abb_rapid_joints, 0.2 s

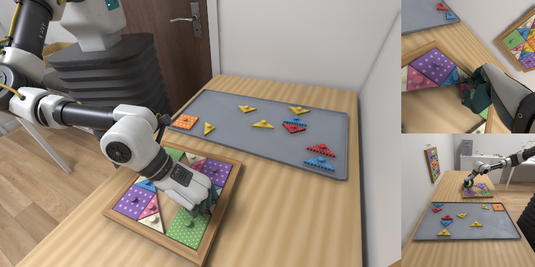R joints -6 56 88 48 -45 14, 426 -559 25, 0 0 -100, 98 -20 0, 3, tips 17 32 106, 18 58 107, 7 44 70, -9 41 62, -21 39 56. Torso joints 335. Base. Camera 509 -783 440, -17 74 -65, 98 13 -11
MoveAbsJ [-5.8,56.4,88.4,47.9,-44.6,14.1], vmax, fine, tool0;
g_MoveTo 3.4;
Set_thumb [17.3,32.5,105.9];
Set_index [18.4,58.0,107.4];
Set_middle [6.7,43.7,69.7];
Set_ring [-9.5,40.7,62.1];
Set_little [-21.3,39.4,56.0];
Set_torso [334.6];
Set_base [0.0,0.0,0.0];

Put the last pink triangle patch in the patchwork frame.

MoveAbsJ [-4.5,55.3,87.3,47.6,-45.0,12.8], vmax, fine, tool0;
g_MoveTo 1.9;
Set_thumb [17.3,33.1,105.4];
Set_index [18.2,55.9,106.5];
Set_middle [6.6,43.7,70.1];
Set_ring [-9.5,40.4,62.5];
Set_little [-21.1,39.4,56.2];
